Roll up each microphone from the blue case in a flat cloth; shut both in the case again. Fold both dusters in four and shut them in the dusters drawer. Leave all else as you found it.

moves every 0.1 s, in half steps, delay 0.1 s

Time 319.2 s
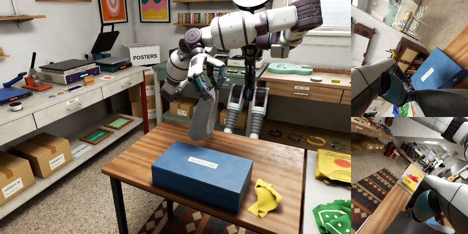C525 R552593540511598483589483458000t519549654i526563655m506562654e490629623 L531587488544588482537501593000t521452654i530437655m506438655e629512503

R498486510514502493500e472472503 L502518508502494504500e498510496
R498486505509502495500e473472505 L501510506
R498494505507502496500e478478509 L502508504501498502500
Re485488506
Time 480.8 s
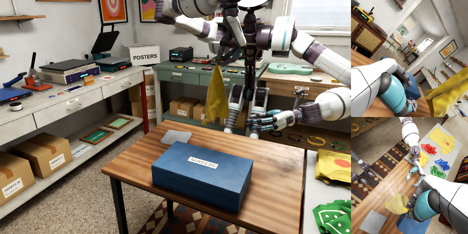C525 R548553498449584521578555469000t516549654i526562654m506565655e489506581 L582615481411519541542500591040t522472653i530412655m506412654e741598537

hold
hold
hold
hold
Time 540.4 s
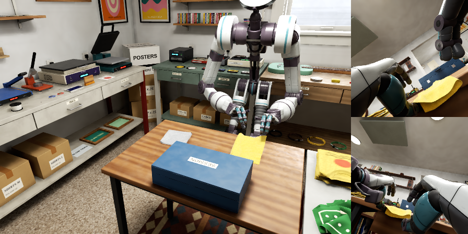C525 R600662566506541409479412458050t521523653i530593655m506593654e562658733 L615658527459547422522588542056t521481653i530404654m506404654e718660667

hold
hold
hold
L500500500497500499500t500498500i500501500m500501500
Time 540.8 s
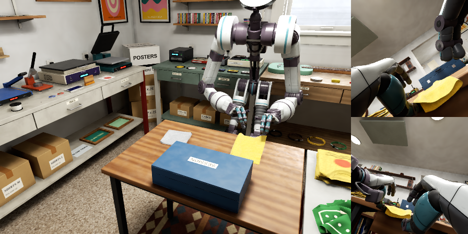C525 R600662566506542409479412458050t521523653i530593655m506593654e562659733 L615658527459547422522588542056t521481653i530404654m506404654e718660666

L501502502497498499500t500495500i500504500m500504500
L501504502t500495500
L501504502t500496500i500504500m500504500
L501504502t500496500i500504500m500504500
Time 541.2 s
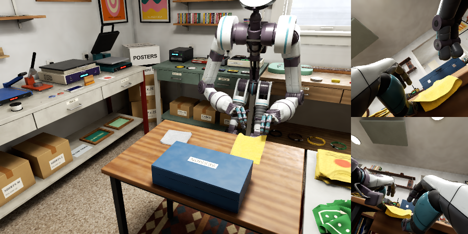C525 R600662566506542409479412458050t521523653i530593655m506593654e562659733 L615659527460546421522589541049t522476653i530407654m506407654e720660666

L502504504i500504500m500504500
L502504504t500496500i500504500m500504500
L502504504t500496500i500504500m500504500
Lt500496500i500504500m500504500
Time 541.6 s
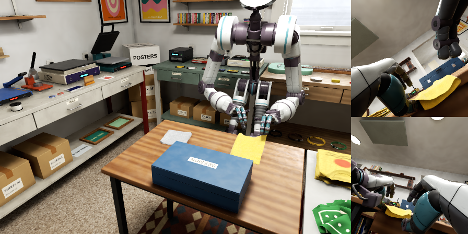C525 R600662566506542409479412458050t521523653i530593655m506593654e562659733 L615659527460546421521589541039t522472653i530412654m506412654e721660665

L501504502t500496500i500504500m500504500
L501504502t500496500i500504500m500504500
L502504504t499496500i500504500m500504500
L502504504t499496500i500504500m500504500
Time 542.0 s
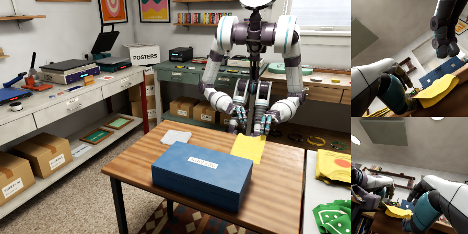C525 R600662566506542409479412458050t521523653i530593655m506593654e562659733 L616660528460546421522589541029t522467653i530418654m506418654e722659665

Lt500496500i500504500m500504500
L501504502t500496500i500504500m500504500
L501504502t500495500i500504500m500504500
L502504504t500495500i500504500m500504500
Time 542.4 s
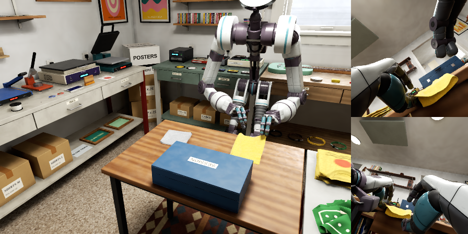C525 R600662566506542409479412458050t521523653i530593655m506593654e562659733 L616661528460547421522589541019t521462653i530423654m506423654e723659665

L501502502t500495500i500504500m500504500
L501504502t500495500i500504500m500504500
L501504502t500495500i500504500m500504500
L502504504t500495500i500504500m500504500
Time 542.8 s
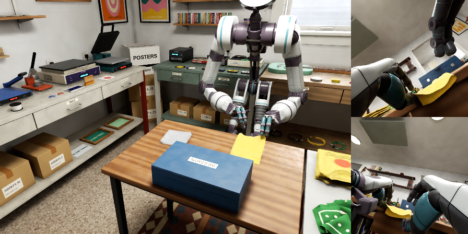C525 R600662566506542409479412458050t521523653i530593655m506593654e562659733 L616661529460546421522589541008t522456653i530428654m506428654e724659664

L502502504t500495500i500505500m500505500
Lt500495500i500505500m500505500
Lt500495500i500505500m500505500
Lt500494500i500506500m500505500
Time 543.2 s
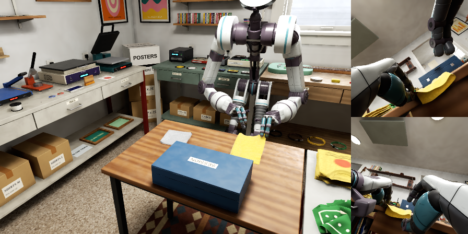C525 R600662566506542409479412458050t521523653i530593655m506593654e562659733 L616662529460546421522589541000t522451654i530432655m506434654e726658664

Lt500493499i500507499m500505500
Lt501491497i500507497m500502499
Lt502480493i499513495m501505497
Lt503472489i499519492m501508496
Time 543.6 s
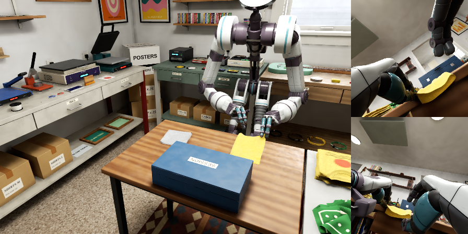C525 R600662566506542409479412458050t521523653i530593655m506593654e562659733 L616662529460547421522589541000t521450654i530433656m506437654e725658664

Lt503471489i499521492
hold
hold
hold
L499498498502502499500
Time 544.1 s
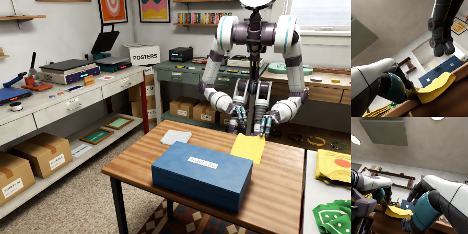C525 R600662566506542409479412458050t521523653i530593655m506593654e562659733 L616662529460546421522589541000t523449654i533434656m506440653e725658664

L498496496505504497500
L495494496506506495500e463508528
L495490496506508495500e482504509
L495486496508510494500e529494469
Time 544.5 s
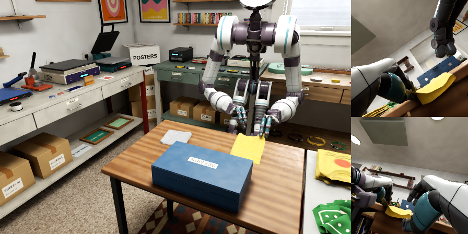C525 R600662566506541409479412458050t521523653i530593655m506593654e562659733 L616661529459550424525587543000t523449654i533434656m506440653e721659667

L495484494511510494500e579478418
L493486495512512494500e609462383
L495488494512512492500e606454373
L492486493515514490500e595446370
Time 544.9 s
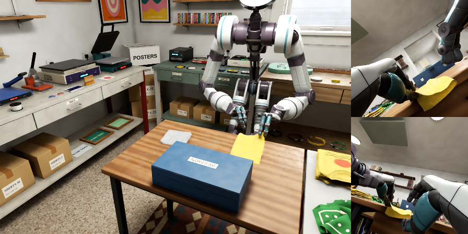C525 R600662566506542409479412458050t521523653i530593655m506593654e562658733 L614658528456556430532583547000t523449654i533434656m506440653e733656655

L489480492517518489500e591432354
L486474491519520488500e585414341
L488480490519520485500
L489478488518520486500
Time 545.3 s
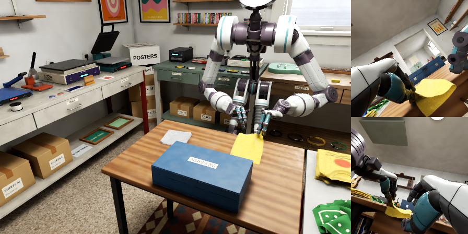C525 R600662566506542409479412458050t521523653i530593655m506593654e562659733 L612655527453567442543574551000t523449654i533434656m506440653e750644627

L487482489518520486500
L487484489518520486500
L485484488518522486500
L485488485516522487500
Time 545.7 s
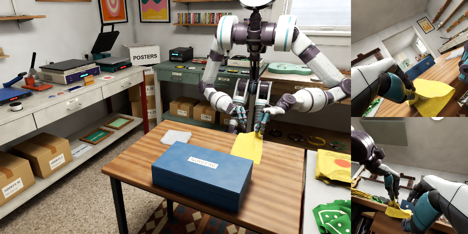C525 R600662566506542409479412458050t521523653i530593655m506593654e562658733 L609652525454577457557563553000t523449654i533434656m506440653e759625601

L483488484516522487500
L483490484515522485500
L483486484515524485500
L484488486516524487500e485426427
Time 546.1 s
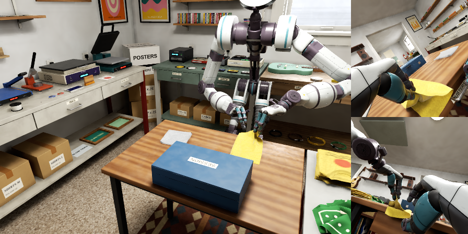C525 R600662566506542409479412458050t521523653i530593655m506593654e562658733 L606650523456585471570552549000t523449654i533434656m506440653e760608582

L483488484516522487500e481438438
L480490488516522487500e474446441
L480486483514522488500e471444443
L479488486516522487500e467446445
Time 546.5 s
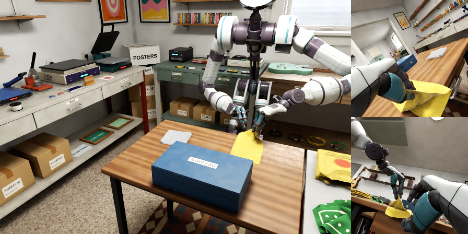C525 R600662566506542409479412458050t521523653i530593655m506593654e562659733 L603649521461591486581541542000t523449654i533434656m506440654e756595569

L479486486516522487500
L480488488514522488500
L483490489512518489500
L485492492510514493500
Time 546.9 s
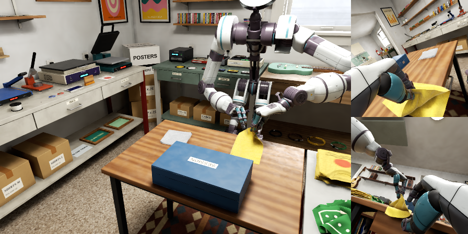C525 R600662566506542409479412458050t521523653i530593655m506593654e562658733 L600647519468595500589530533000t523449654i533434656m506440654e750585559

L489494497507510496500
hold
hold
hold
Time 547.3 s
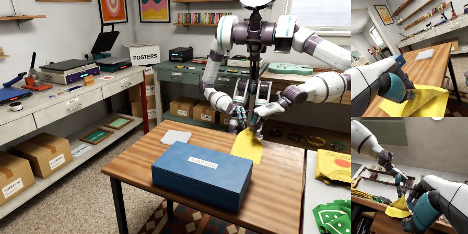C525 R600662566506542409479412458050t521523653i530593655m506593654e562658733 L598646518471595506592527529000t523449654i533434656m506440654e746583555

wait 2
R503500494500502500500
R508502485501504502500
R517504471502508504500
R523508461504514507500
